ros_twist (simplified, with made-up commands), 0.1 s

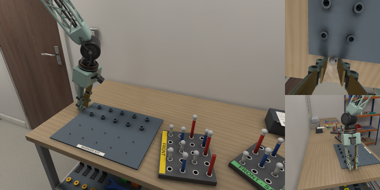R 611 175 29, -23 21 -95, -68 -74 0, 33. Base. Camera 639 -701 547, 30 82 -48, 94 -33 1

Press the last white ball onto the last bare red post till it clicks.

twist: {linear: {x: 0.000, y: 0.000, z: 0.000}, angular: {x: 0.00, y: 0.00, z: 0.00}}
gripper: {position: 0.000}
cmd_vel: {linear: {x: 0.000, y: 0.000}, angular: {z: 0.00}}
